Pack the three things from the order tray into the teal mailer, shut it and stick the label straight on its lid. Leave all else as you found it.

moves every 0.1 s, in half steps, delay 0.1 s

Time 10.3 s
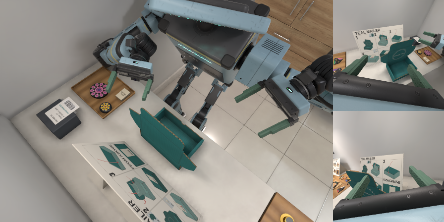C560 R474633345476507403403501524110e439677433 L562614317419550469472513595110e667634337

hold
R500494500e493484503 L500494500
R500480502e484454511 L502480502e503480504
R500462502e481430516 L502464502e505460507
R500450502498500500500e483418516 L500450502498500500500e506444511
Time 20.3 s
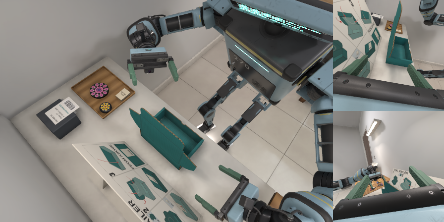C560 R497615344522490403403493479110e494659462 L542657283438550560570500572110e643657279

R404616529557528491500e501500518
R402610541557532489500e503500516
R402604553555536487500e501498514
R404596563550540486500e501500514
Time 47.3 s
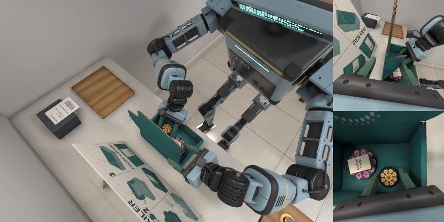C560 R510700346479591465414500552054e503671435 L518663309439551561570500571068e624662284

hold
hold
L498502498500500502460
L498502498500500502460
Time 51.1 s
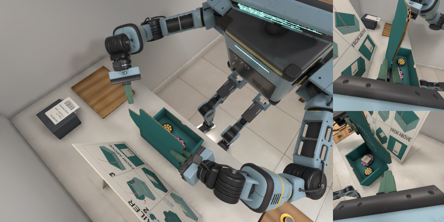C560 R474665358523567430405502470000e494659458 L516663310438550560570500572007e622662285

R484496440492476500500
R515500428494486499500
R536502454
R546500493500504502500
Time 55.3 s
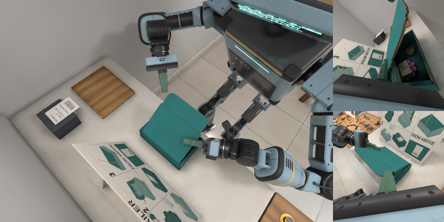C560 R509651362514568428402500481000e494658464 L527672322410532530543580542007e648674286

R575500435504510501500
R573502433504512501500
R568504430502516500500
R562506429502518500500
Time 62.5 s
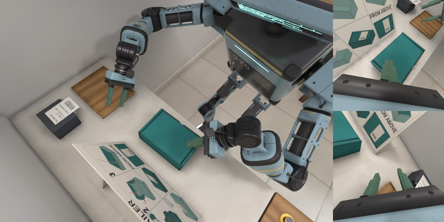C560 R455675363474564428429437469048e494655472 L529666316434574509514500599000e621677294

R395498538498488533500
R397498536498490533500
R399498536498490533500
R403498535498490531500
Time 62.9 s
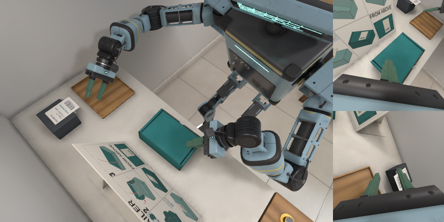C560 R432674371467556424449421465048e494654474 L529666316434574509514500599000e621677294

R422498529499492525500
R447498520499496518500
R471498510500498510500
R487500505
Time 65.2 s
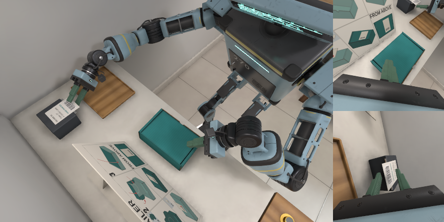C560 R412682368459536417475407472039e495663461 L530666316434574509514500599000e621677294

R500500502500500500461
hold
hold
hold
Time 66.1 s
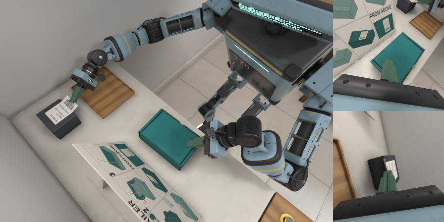C560 R412681368458535416475407473000e495663461 L530666316434574509514500599000e621677294

R503466504496500503500
R503440504495500505500
R503432506495500507500
R503440504495498505500
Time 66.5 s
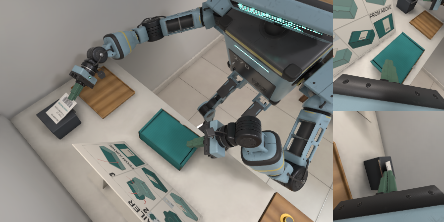C560 R412674368457533416477406475000e495661463 L530666316434574509514500599000e621677294

R502456502494498503500
R500474500e498488509
R502488500
hold
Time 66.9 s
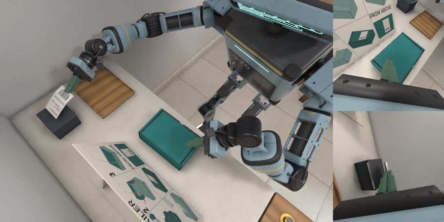C560 R413665369457529414480405478000e494658465 L530666316434574509514500599000e621677294

hold
hold
hold
B500501500
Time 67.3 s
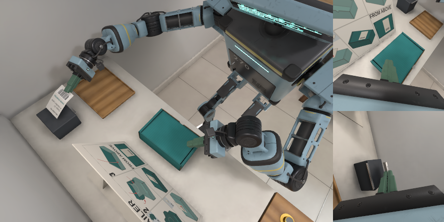C560 R413664369457529414480405478000e494657466 L530666316434574509514500599000e621677294

B499504498
L500500500 B496508496
R500498500500500502500 B494514493
R502496500 B492520491
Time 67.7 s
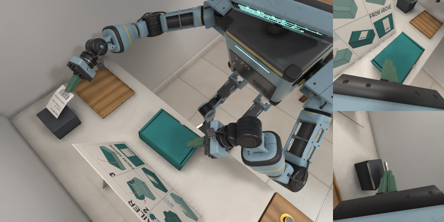C560 R414664369457529415480405478000e496657465 L530666316434575509514500599000e622677293

B490526488
B488529486
B486532485
B486534484
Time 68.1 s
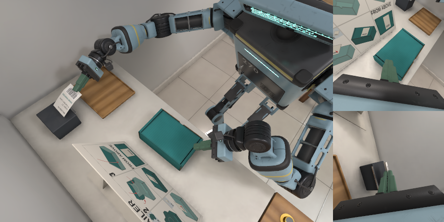C560 R422664370453528416480404479000e507657464 L537666313434574512518500598000e627677287

B486536484
B486535484
B486534484
B487532485
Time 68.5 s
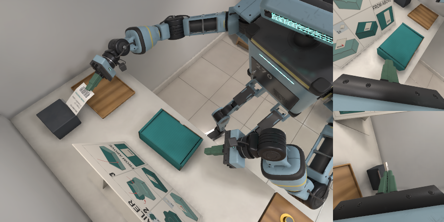C560 R434664372449528419479404480000e523657461 L546666309435574515522500597000e635677279

B488529486
B490524488
B492520491
B494514494
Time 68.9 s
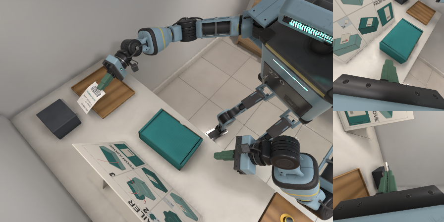C560 R445663373446528421478404481000e537657459 L553666305435574518527500596000e641677272

B497508496
hold
hold
hold
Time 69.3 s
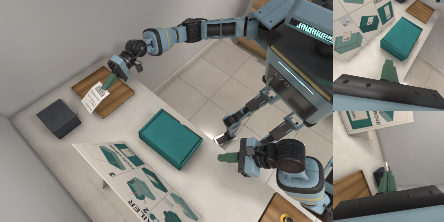C560 R448663373445528422478404481000e542657457 L556666304436574518528500596000e643677269

hold
hold
hold
R500502500
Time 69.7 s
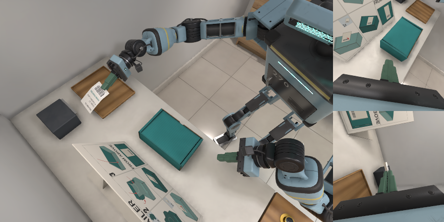C560 R447664373445528422478404481000e541657457 L555666304436574518528500596000e642677269

hold
hold
R520500490500498500500 L485500507500496500500
R547502479498496500500 L465500517500492500500
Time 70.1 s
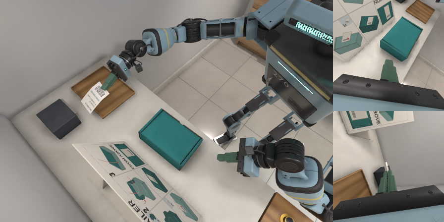C560 R448664373445528421478404481000e541657457 L555666304436574518527500596000e642677269

R571502468496494503500 L444500527500488500500
R590504460498492502500 L431498534500484500500
R599502455498492500500 L424498537500480500500
R601502454496492501500 L425500535500480502500
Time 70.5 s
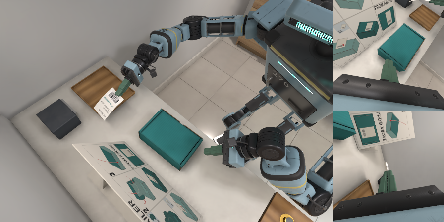C560 R464664366448527419480404481000e544658465 L542666311435575512518500598000e633675275

R601502454496490503500 L438500528500486502500
R600502456496490503500 L457498520500490502500
R599502455496492501500 L480498510
R599502455498492500500 L494500503500498500500
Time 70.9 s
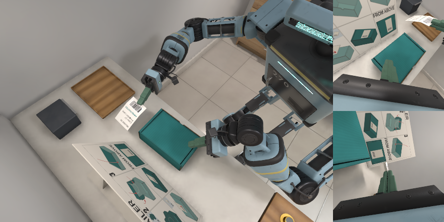C560 R486665356452524415483403482000e547664468 L530666316433574505508500600000e622672283

R599502455498492502500
R599502455496492503500
R598502457496492503500
R594502458498492502500e515536473
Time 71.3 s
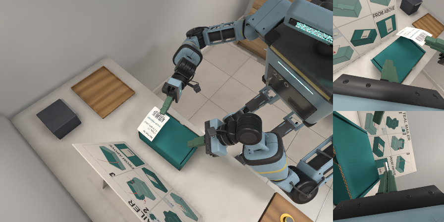C560 R508665346457522412485403483000e552674464 L530666316433574505507500600000e621672284

R575500465498494502500
R552500476498496500500
R528502486500496500500
R513502493
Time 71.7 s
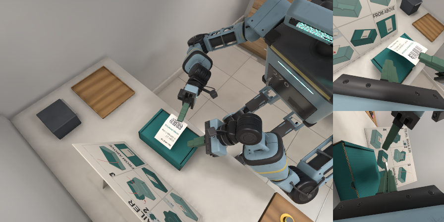C560 R522666339460520411486402484000e555681459 L530666316433574505507500600000e622672284

hold
hold
hold
R499514506 L485506507499502496530
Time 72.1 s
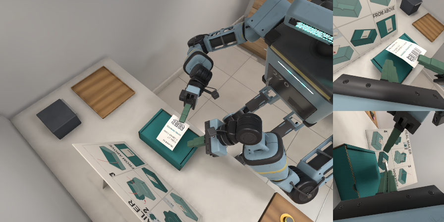C560 R523666339461520410487402483000e555682458 L530666316433574505507500600000e622672284

R498528513500502500500 L468514512498506492500
R498536513502502498500 L461516518498508490500
R501536506503502495500 L461516518498508490500
R502536502507500495500 L460516516498508490500
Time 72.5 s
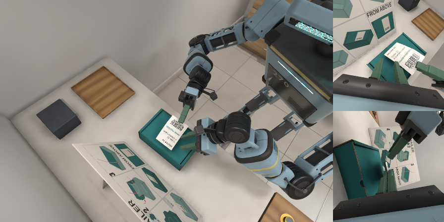C560 R523672341460522411486403483000e557683461 L524669319438578507512500599030e618669287

R502534502511500492500 L460516516500508490500
R500528502512500490500 L461516518500508490500
R500522502510500490500 L465516517498506490500
R500514502507500495500 L470520516
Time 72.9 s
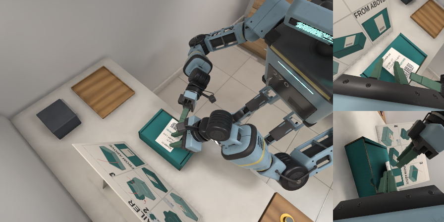C560 R523678341461531413480405476000e557683461 L515673323445583510518500598030e611663293

L477526517
L482530514
L486530511
L493530505
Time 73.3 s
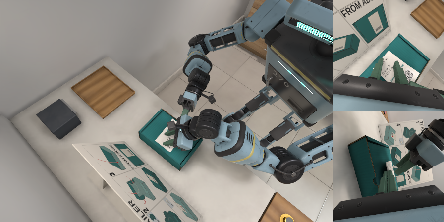C560 R523680341462533414478406473000e556683461 L510678326447584510518500598030e608661298

L498526502
L500516500
hold
hold
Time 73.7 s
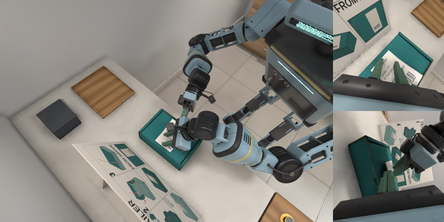C560 R523680341462534414478406473000e556683461 L510682326446583510518500598030e608663299

hold
R500498500498500500513
hold
hold
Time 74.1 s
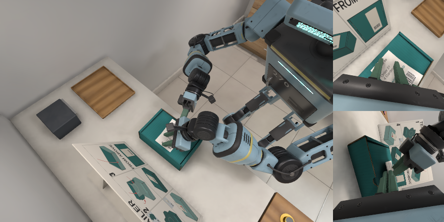C560 R523680341462533414478406474010e557683461 L510682326446584510518500598030e608663299

hold
R500500502
R505496515
R512490530502500500540
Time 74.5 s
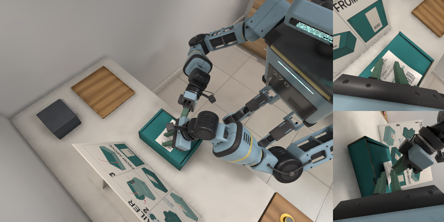C560 R524679342462533414478406474013e557683461 L510682326446584510518500598030e608663299

R514486540502500498540
R511480545499500494540 L500504500
R495472548499502484528 L503488506e497500505
R479464551499504476500 L511472514e497498505
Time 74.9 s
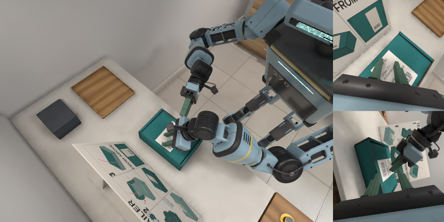C560 R526675351463534414475407474053e558680469 L510682326446584510518500598030e608663299

R469456553498504470500 L527470536
R465454551498504466500 L542484549
R470462544496504470500e493446536 L537506544
R478472533498504478500 L521520526
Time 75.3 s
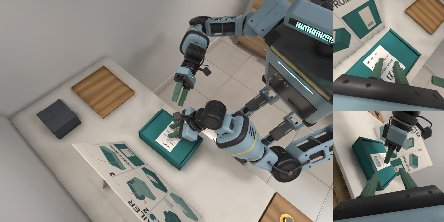C560 R520666362468541414453415477060e555668479 L516677335446584510518500598030e609665300

R487484519500502488500 L510530512
L503528506
L500520502
hold
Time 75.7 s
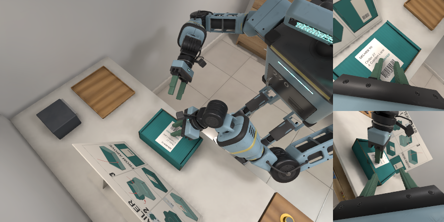C560 R518663366470543415446419478060e555663482 L518683337446584510518500598030e611669300

hold
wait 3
R498502498
hold
hold
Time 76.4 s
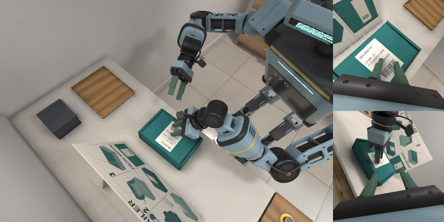C560 R517663365470543414446418478060e555663482 L518683337446583510518501598030e611669300

R500500500
hold
L502498500
L502480500
L509456492500496500540
L524440479501490504500
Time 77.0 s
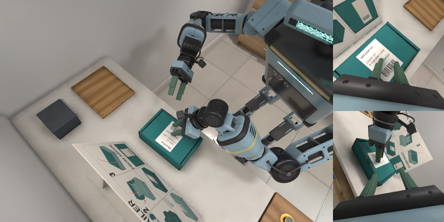C560 R517663365470543415446418478060e555663482 L518680337446584510518500598032e610668300

L540438462501484506500
L550444452501478506500e519474437
L556450451501476506500e524462424
L558452450501476506500e527460428
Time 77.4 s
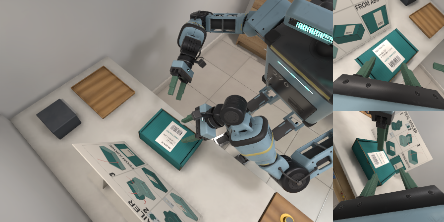C560 R517663365470542414446418478060e555663482 L527667329442581502504500600070e612665291

L551458456501478504500e524464443
L538468466500484502500e520466455
L523482479500490502500e513474471
L508492490
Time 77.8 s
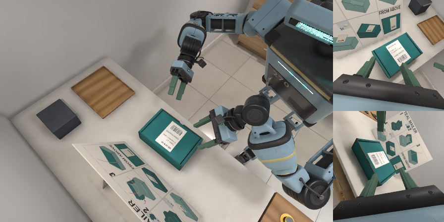C560 R517663365470542414447418478060e555663482 L537659320439579494490500599070e618657279

hold
hold
hold
hold
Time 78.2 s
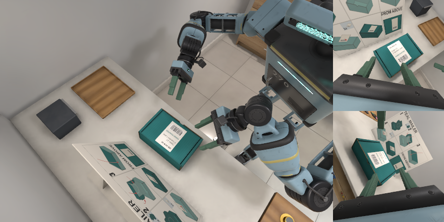C560 R517663365470543414446418478060e554663482 L538658319439579493489500599070e619655277

hold
hold
hold
hold
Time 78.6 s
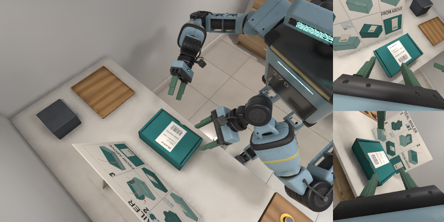C560 R517663365470543414446418478060e554663482 L538658319439579493489500599070e619655277

hold
hold
hold
hold
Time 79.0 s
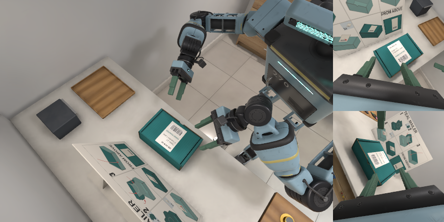C560 R517663365470543414446418478060e554663482 L538658319439579493489500599070e619655277

done
